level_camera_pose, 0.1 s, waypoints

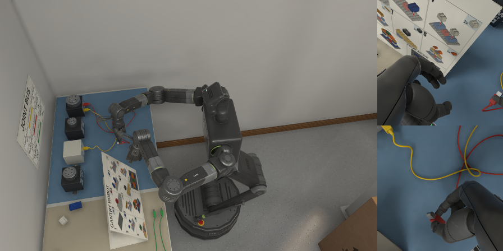R -358 1543 1053, 23 76 -61, -37 65 67, 2, tips 15 35 124, 16 58 125, 6 45 62, -10 43 56, -22 42 51. L -263 1448 920, -18 76 62, 27 -57 78, 31, tips 15 -24 124, 23 -70 125, 6 -70 125, -10 -41 66, -21 -39 60. Base. Camera 1652, 3 79 61, 100 -3 0
R410886513523576439463565567002t500500500i500500500m500500500r500500500l500500500 L434862480482576562527443578031t500500500i500500500m500500500r500500500l500500500 B500500500

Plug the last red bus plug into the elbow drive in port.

R411885513518571431478571567000t502518493i503482493r500499501 L431863486482576562527443578031m501500500
